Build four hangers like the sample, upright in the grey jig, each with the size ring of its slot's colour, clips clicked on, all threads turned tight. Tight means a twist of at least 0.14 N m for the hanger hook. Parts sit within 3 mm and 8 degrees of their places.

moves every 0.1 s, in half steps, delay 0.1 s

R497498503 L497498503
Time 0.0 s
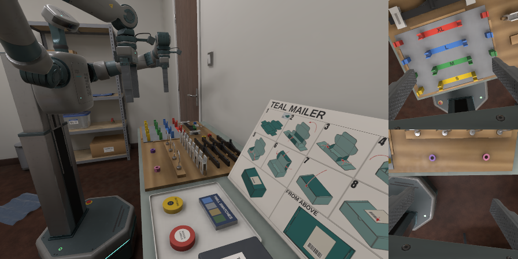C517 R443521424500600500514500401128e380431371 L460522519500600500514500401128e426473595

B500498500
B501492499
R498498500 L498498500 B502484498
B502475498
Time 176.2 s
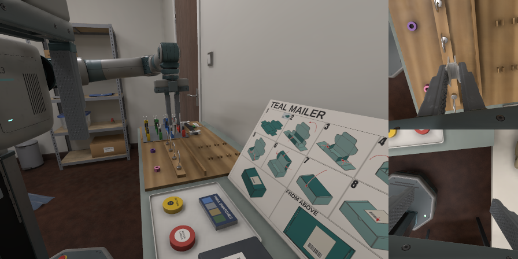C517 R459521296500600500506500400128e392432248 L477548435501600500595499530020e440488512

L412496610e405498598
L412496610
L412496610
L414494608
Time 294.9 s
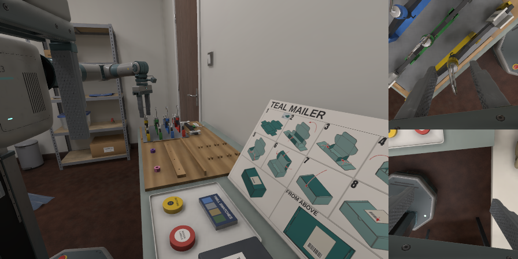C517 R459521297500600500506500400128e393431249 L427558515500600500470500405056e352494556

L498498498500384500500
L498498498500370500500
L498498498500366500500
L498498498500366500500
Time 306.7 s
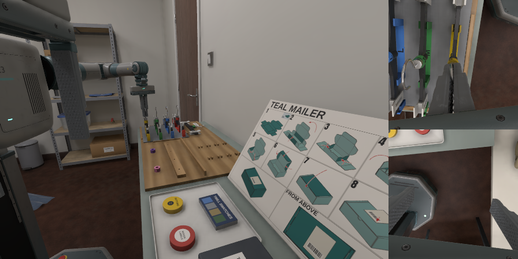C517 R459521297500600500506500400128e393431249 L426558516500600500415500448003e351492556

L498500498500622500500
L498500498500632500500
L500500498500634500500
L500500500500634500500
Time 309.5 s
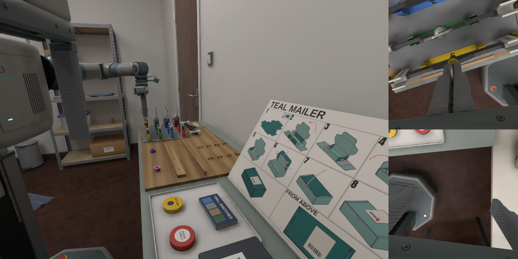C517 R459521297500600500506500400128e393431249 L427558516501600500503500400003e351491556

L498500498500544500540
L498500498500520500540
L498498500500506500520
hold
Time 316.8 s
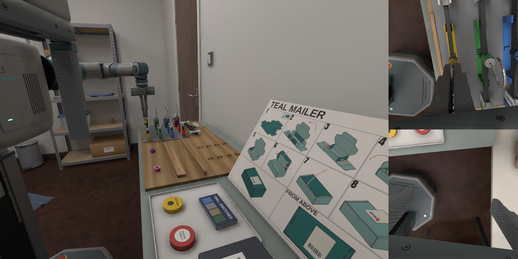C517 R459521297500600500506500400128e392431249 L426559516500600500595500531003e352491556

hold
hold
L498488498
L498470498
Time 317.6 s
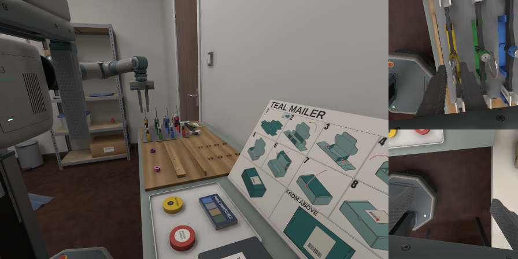C517 R459521297500600500506500400128e392431249 L427549515500600500595500530022e352491556

L512390489500500500540e574552500
L522418481500500500540e589552494
L532448476500500500540e585534493
L537464473500500502540e580510492
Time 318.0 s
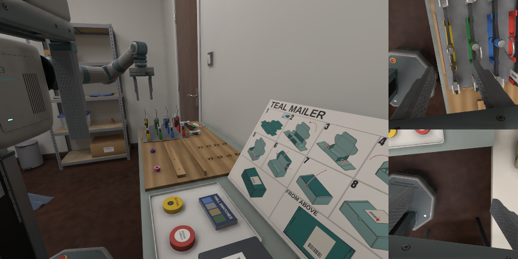C517 R459521297500600500506500400128e393431249 L429532514501600500595499531062e361497556

L539468473500500500540e570490490
L551468462500502500527e581478488
L568470449e598476480
Re502498502 L577472443e607476473
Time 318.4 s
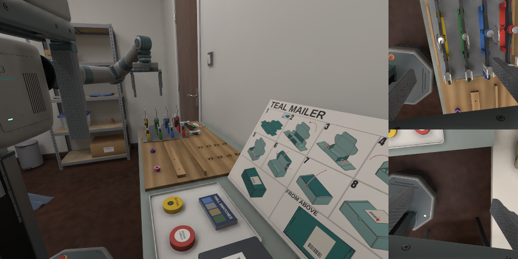C517 R459521297500600500506500400128e393431249 L437527509500600500595500530128e373498554

Re502500502 L576474448e598476471
L560482458e574480475
L542484470e555486479
L522490481e534490486
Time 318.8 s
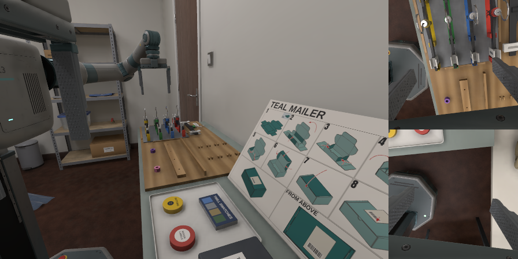C517 R460521297500600500506500400128e392431249 L449524500500600500595500530128e389494550

hold
hold
hold
hold
L498498500
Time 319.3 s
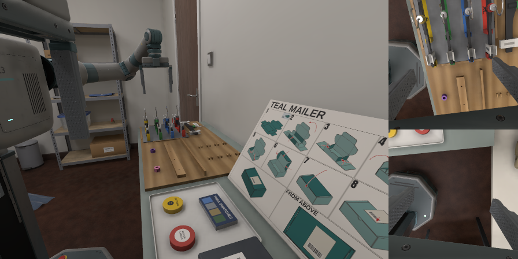C517 R459521297500600500506500400128e392431249 L451523499500600500595500530128e393492548

hold
L498498502
hold
hold
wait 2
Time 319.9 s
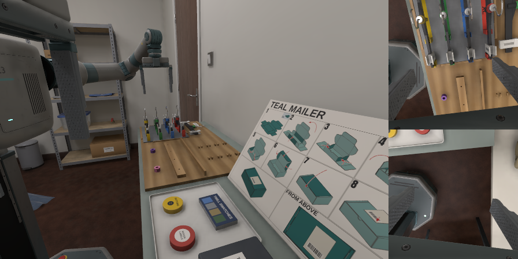C517 R459521297500600500506500400128e392431249 L451523499500600500595500530128e393493548

hold
hold
hold
hold
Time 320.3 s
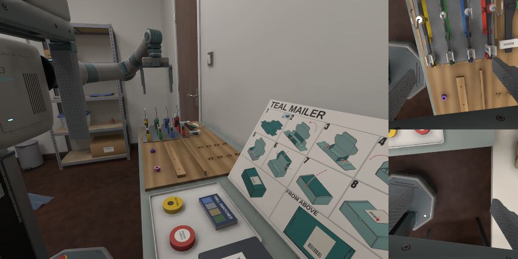C517 R459521297500600500506500400128e392431249 L451523499500600500595500530128e393493548

hold
hold
hold
hold
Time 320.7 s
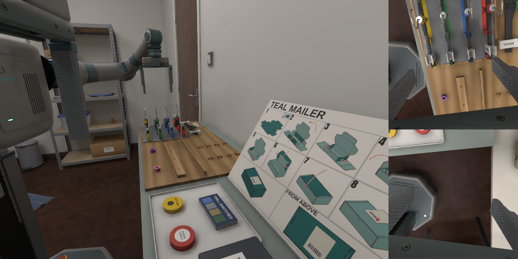C517 R459521297500600500506500400128e392431249 L451523499500600500595500530128e393493548

done
